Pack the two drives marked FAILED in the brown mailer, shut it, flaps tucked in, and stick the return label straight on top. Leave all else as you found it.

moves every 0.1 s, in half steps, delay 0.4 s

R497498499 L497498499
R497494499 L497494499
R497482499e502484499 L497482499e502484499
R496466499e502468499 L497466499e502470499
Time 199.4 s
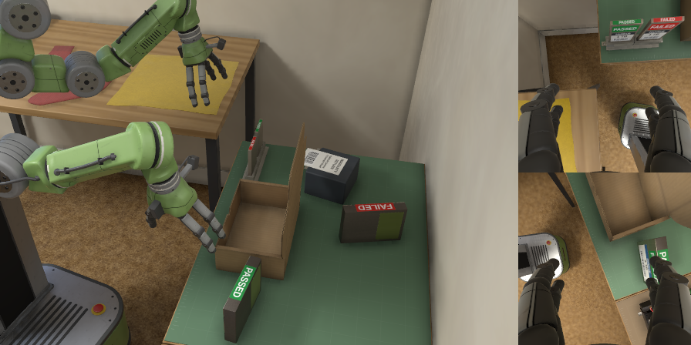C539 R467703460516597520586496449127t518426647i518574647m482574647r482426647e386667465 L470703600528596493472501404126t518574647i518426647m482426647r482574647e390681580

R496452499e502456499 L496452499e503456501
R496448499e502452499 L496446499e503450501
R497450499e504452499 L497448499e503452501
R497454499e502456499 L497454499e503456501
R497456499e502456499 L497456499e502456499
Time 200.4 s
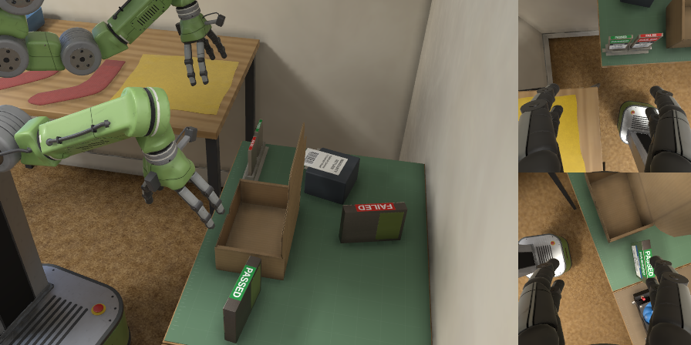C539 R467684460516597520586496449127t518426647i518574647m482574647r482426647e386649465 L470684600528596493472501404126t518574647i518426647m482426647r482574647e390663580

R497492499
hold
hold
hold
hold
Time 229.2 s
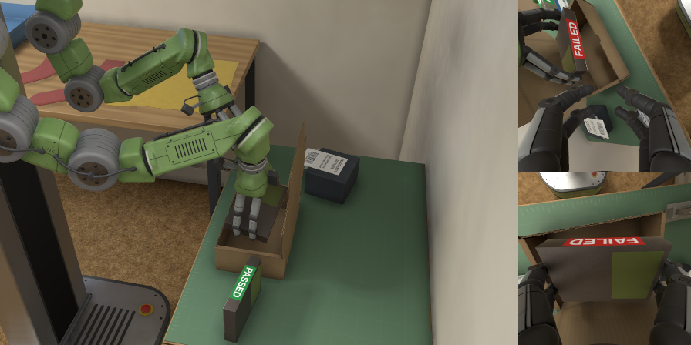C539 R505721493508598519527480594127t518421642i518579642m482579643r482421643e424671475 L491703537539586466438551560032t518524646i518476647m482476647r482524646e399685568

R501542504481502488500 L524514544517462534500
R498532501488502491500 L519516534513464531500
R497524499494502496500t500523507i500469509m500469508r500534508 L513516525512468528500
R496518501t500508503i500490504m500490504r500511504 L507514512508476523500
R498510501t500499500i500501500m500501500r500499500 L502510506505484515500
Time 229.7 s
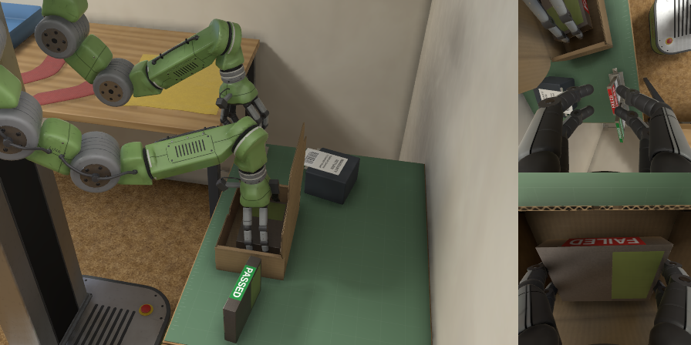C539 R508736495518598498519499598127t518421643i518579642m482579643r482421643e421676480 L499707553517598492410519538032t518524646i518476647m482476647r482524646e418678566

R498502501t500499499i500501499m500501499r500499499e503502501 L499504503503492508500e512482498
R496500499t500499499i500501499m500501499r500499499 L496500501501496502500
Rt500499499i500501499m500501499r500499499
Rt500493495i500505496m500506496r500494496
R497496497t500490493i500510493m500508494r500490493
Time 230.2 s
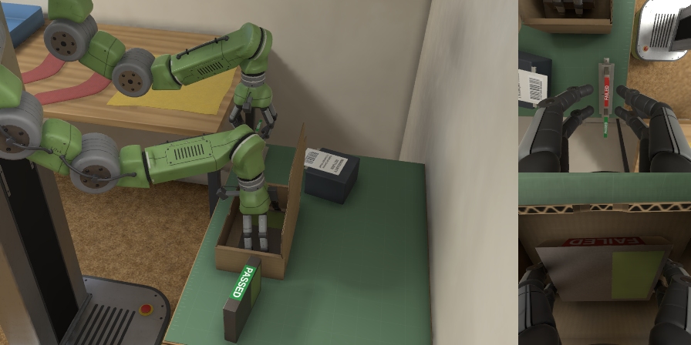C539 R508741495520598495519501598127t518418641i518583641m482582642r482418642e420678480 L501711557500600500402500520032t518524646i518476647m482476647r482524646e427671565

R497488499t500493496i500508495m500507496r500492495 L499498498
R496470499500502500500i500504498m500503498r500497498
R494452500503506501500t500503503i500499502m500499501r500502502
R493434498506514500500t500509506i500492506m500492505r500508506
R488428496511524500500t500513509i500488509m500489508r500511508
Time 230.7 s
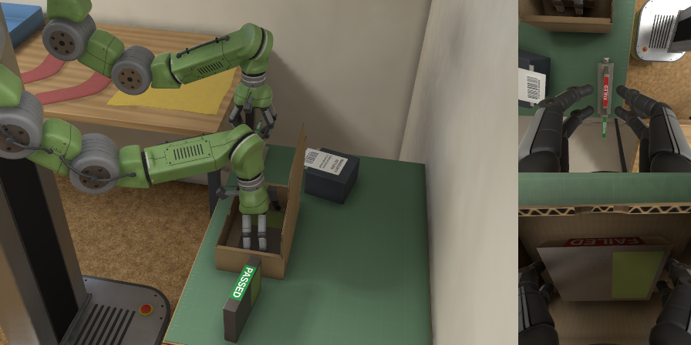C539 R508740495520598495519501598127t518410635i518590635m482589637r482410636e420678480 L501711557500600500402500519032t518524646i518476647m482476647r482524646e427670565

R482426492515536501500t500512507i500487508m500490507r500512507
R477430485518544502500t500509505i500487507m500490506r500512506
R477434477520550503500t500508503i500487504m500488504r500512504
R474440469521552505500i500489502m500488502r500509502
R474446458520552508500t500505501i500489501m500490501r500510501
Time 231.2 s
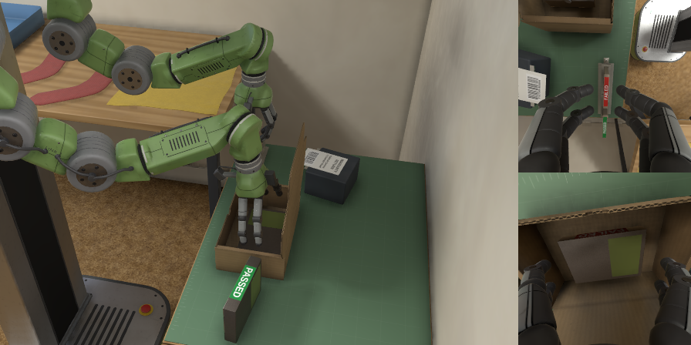C539 R506724495520598499536494593127t518421644i518582642m482581643r482419643e419675479 L501711557500600500402500519032t518524646i518476647m482476647r482524646e427670565

R475452449520554510500t500504500i500488500m500489500r500512500
R479458442520554510500t500506500i500488500m500488500r500512500
R482462438519554510500t500509500i500495500m500495500r500505500
R487466441515546512500t500510500i500496500m500495500r500505500
R490472448512538510500t500509499m500497500
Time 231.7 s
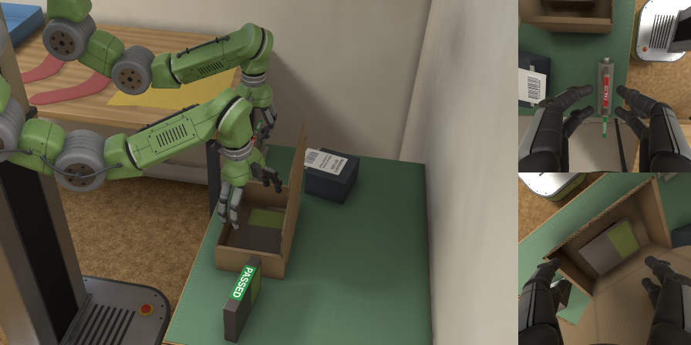C539 R500708486517598508575482564116t518431647i518563647m482564647r482436647e416671474 L501711557500600500402500519032t518524646i518476647m482476647r482524646e427670565

R492482465509526507500t500499501i500493501m500493501r500507501
R494488479506516504500t500508501i500479500m500479500r500521500
R497494491503508501500t500502500i500500499m500499500r500500499
Rt500507499i500495500m500495500r500505500
Rt500499499i500511500m500511500r500489500
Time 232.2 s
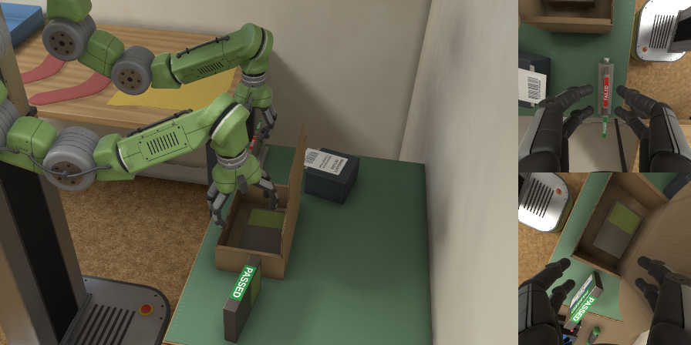C539 R497701472513598516594482528096t518443647i518555647m482555647r482446647e415665468 L501711557500600500402500519032t518524646i518476647m482476647r482524646e427670565

Ri500507500r500493500
hold
L498500501
L498506501
L496516501
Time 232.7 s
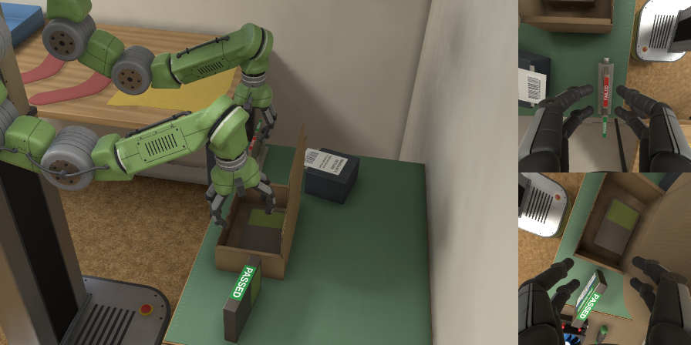C539 R496700471513598516595483525090t518447647i518552647m482552647r482448647e415665468 L501711557500600500402500519032t518524646i518476647m482476647r482524646e427670565

L496532499
L496544499t500498500i500503500m500503500r500497500
L496544501t500496500i500505500m500505500r500495500
L498538501t500496500i500505500m500505500
L498526501502498499500t500496500i500505500m500505500r500495500
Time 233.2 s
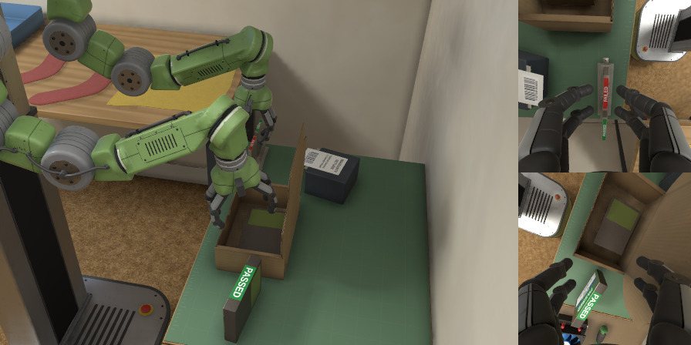C539 R496700471513598516595483525093t518446647i518554647m482555647r482446647e415665468 L501715557500600500402500519032t518524646i518476647m482476647r482524646e426672565

L496514501t500496500i500505500m500505500r500495500
Lt500496500i500505500m500505500r500495500
L497500499t500496500i500505500m500505500r500495500
Lt500496500i500505500m500505500r500495500
Lt500496500i500505500m500505500r500495500
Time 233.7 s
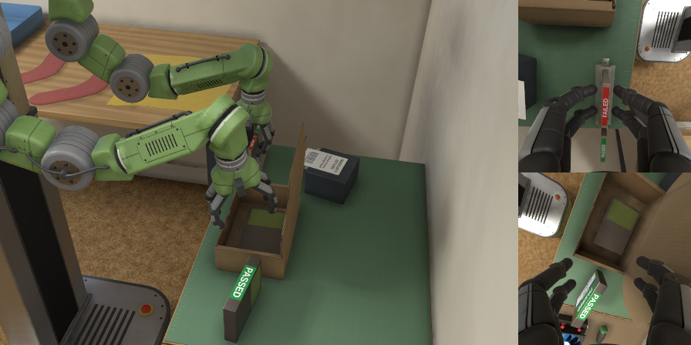C539 R496700471513598516595483525093t518446647i518554647m482555647r482446647e415665468 L500723558500600501402500519020t518518646i518482647m482482647r482517647e425676565

Lt500496500i500505500m500505500r500495500
L498496501t500496500i500505500m500503500r500499500
L498488501t500496499i500507497m500508497r500493497
L498478501t500487494i500521489m500522489r500478489
L498462501497500499500t500478487i500533479m500533479r500466479
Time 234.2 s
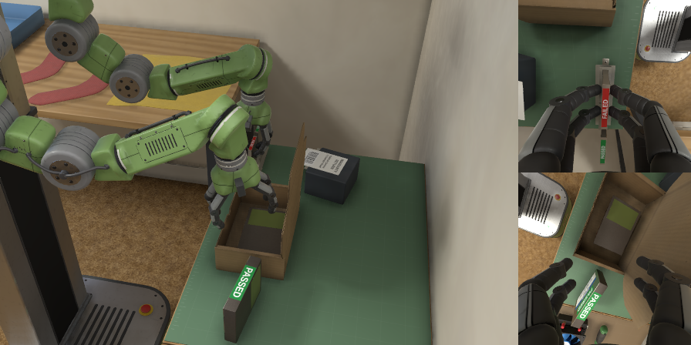C539 R496700471513598516595483525093t518446647i518554647m482555647r482446647e415665468 L500724557500600501402500519008t518513646i518489647m482488647r482512647e425676565

L497450499495496498500t500475485i500535476m500536476r500463476
L497448499492486495500
L499454496487478492500r500465477
L502460493477468489500t500477487
L503466490472460487500
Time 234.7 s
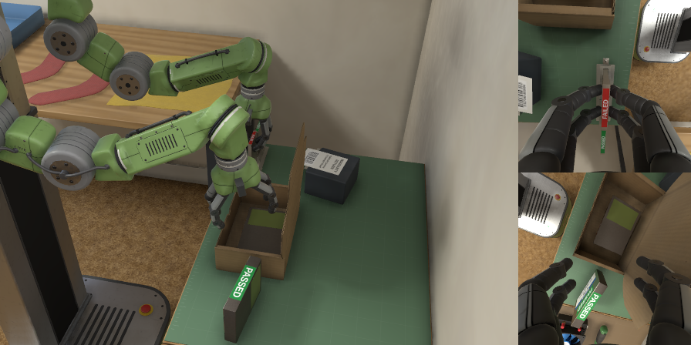C539 R497700471513598516595483525093t518446647i518554647m482555647r482446647e415665468 L500717557501600499402501517003t518510646i518491646m482491646r482510646e425673565

L503470486469456490500
L505472479468456493500
L507474472466456495500
L507478468465456498500
L508480463465456502500
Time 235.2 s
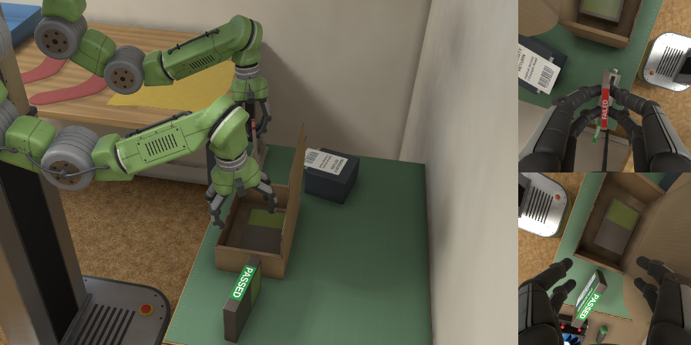C539 R496700471513598516595483525093t518446647i518554647m482555647r482446647e415665468 L502706555513597480402511486003t518510645i518491646m482491646r482510646e420671567

L507482459464458507500
L508486457461460510500e490506502
L506490457460462514500e492508501
R499498503 L505494456462464518500e494506500
R501498508 L503498454461466521500e496504499
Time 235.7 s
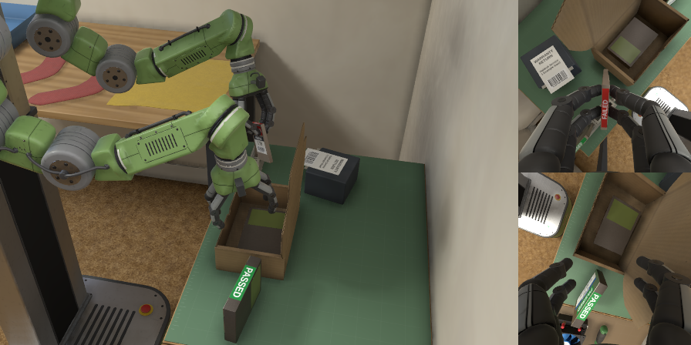C539 R496700471513598516595483525093t518446647i518554647m482555647r482446647e415665468 L505701545526587459416499445003t518510645i518491646m482491646r482510646e415671568

R504498522503500501500 L500506453459468523500
R507496538505500502500 L497508456458470526500
R509492550507498502500 L493512458457474528500
R510492556507498502500 L492514460458478530500
R510496558506498504500 L488518462458480530500
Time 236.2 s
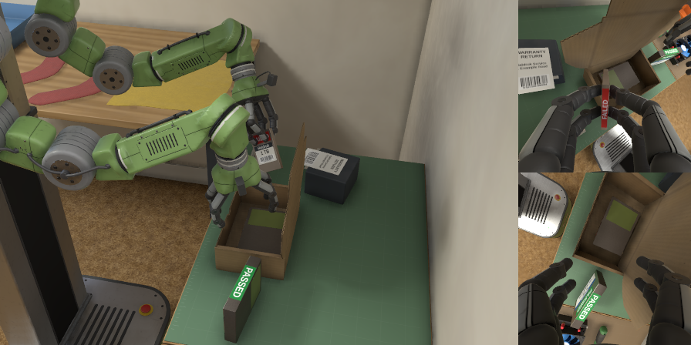C539 R497700473513598517595483525093t518446647i518554647m482555647r482446647e416664468 L506700532529574439441463428003t518510645i518491646m482491646r482510646e413672568

R510496556506496506500 L487520464457480533500
R508500552505496509500e528492513 L481524466457480533500e496504499
R507502549505496509500 L478524470458482532500
R507506542504496511500 L475524473460484531500
R505508537505498513500 L477520477464486530500
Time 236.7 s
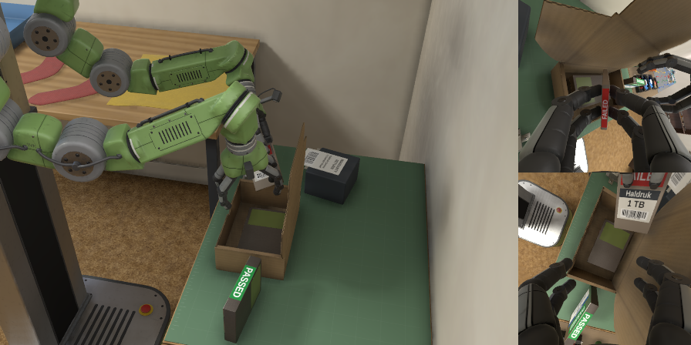C539 R500699488509597523596485526093t518446647i518554647m482555647r482446647e421661472 L504704521526554420473424441003t518510645i518491646m482491646r482510646e411674568

R502510529503498514500 L481516481472488523500
R501512521502498512500 L484512486480492516500
R500508511501500508500 L489506493488496509500
R499504504499500504500
R498502501e507496502 L496500499e498510501
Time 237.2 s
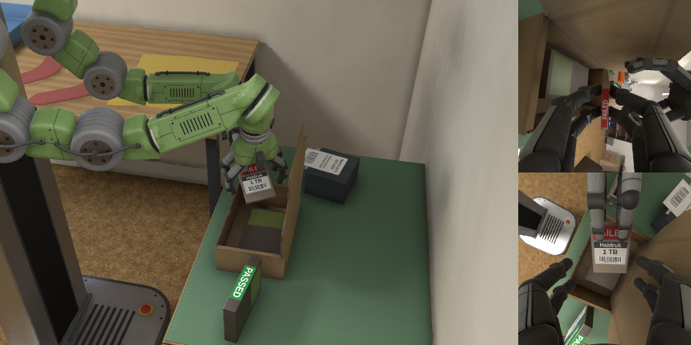C539 R502701499497597526596496528093t518446647i518554647m482555647r482446647e429657476 L500709514527531409503405468003t518510645i518491646m482491646r482510646e407676568

Re504502499 L496500499500500500500e500508500
L497498499
hold
hold
hold
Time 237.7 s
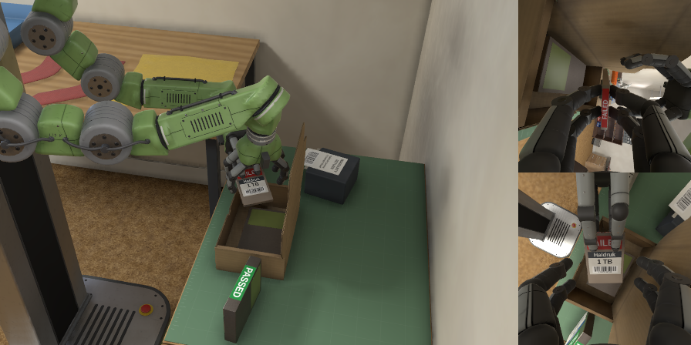C539 R502703501492596526596500529093t518446647i518554647m482555647r482446647e431656476 L498711513527528408508404473003t518510645i518491646m482491646r482510646e405678568

R497498499 L497498499
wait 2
R496504499
R497510503503500501500
R496522508
R495530510503500501500t500504500i500498500m500499500r500502500
R495530510t500510500i500492500m500493500r500508500
R496524508502500499500t500512500i500489500m500490500r500512500
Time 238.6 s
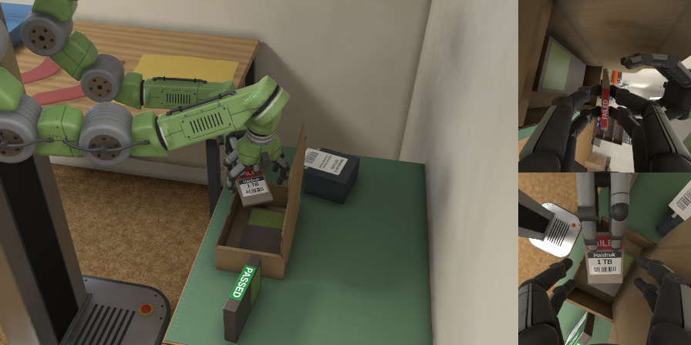C539 R502704501492596526596500529093t518446647i518554647m482555647r482446647e431657476 L498710513527528408508404473003t518510645i518491646m482491646r482510646e406678568

R496514506i500488500m500490500r500512500 L497498499
R494508502502500499500i500488500m500489500r500512500
Rt500503500i500488500m500489500r500511500
Rt500504500i500501500m500490500r500500499
Rt500499500i500492499m500493499r500508499
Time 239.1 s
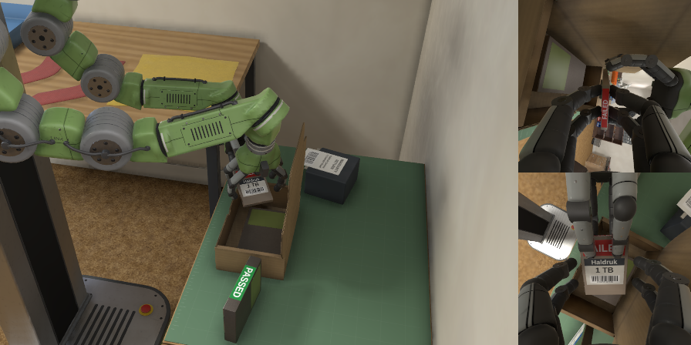C539 R501711503491596528596500529074t518456647i518546647m482548647r482454647e430660477 L498710513527528408508404473003t518510645i518491646m482491646r482510646e406678568

Rt500510498i500476495m500478495r500525495
Rt500522496i500461489m500463490r500540489
Rt500525494i500459487m500460487r500543486
Rt500524495m500461488
hold
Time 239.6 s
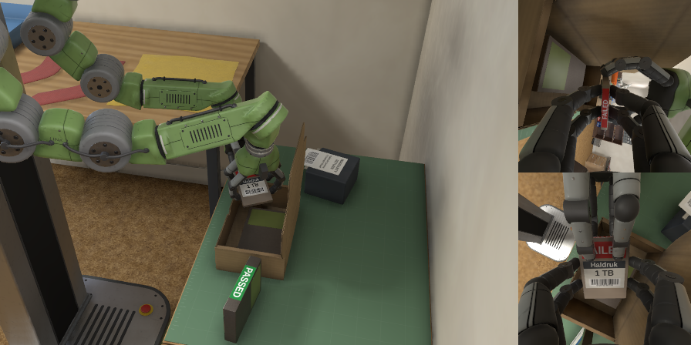C539 R501711503492595529596500528065t518459647i518540646m482540647r482459646e430660477 L498710513527528408508404473003t518510646i518491646m482491646r482510646e406678568

Rr500542487
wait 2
Lt500488494i500519490m500520490r500481490
L498498501t500499500i500501500m500501500r500499500
Lt500501500i500499500m500499500r500501500
L498498501t500501500i500499500m500499500r500501500
R499498498499496498500 L495496510t500502499i500499499m500499499r500501499
R499498496499494496500 L491492522t500502499i500498499m500498499r500502499
R502498493494484489500 L488488538502504493500t500509500i500490500m500490500r500510500
R502500489491472482500 L485486546505508485500t500510501i500488500m500488500r500512500
R503500484487462477500 L488484543509514473500
R502502482485454476500 L493488532514522463500i500495500m500495500r500505500
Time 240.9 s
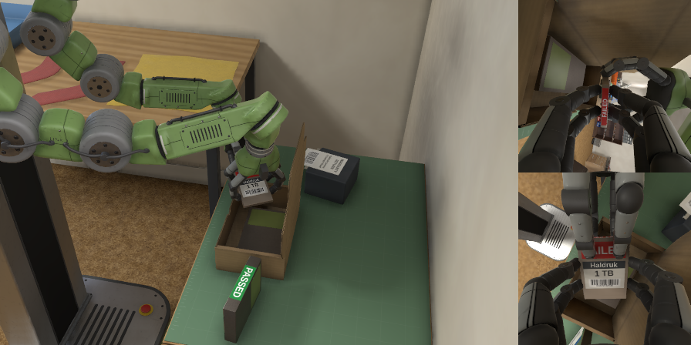C539 R501711503492596528595499530064t518460646i518539646m482539647r482460646e430661477 L498709515527528408508404474009t518513645i518488646m482487646r482512646e405677568

R505506483481452477500 L497492520519528453500
R505512485481450481500 L499494515521530448500t500501500
R506514487480450486500 L502494512523530445500
R507520491481450490500 L502496510523532447500
R506532494485450495500 L502496510525532446500
